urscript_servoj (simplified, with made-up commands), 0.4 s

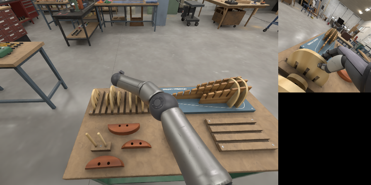R joints 96 -10 54 40 -101 -97 141, 632 -39 144, 29 -18 -94, 0 -98 19, 7, tips 13 29 104, 21 49 105, 6 48 105, -8 34 49. Torso joints 835. Base. Camera 132 -3 649, 69 -2 -72, -3 -100 0
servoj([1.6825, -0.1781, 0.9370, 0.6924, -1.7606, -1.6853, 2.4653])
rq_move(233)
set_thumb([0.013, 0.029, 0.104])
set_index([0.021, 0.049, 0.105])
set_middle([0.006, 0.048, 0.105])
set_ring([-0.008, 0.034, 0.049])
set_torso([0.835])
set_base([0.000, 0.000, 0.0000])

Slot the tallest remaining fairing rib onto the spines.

servoj([1.8283, -0.1532, 0.9627, 0.7442, -1.7047, -1.7542, 2.4002])
rq_move(255)
set_thumb([0.014, 0.045, 0.098])
set_index([0.019, 0.040, 0.102])
set_middle([0.005, 0.040, 0.101])
set_ring([-0.008, 0.035, 0.047])
set_base([0.000, 0.000, 0.0001])
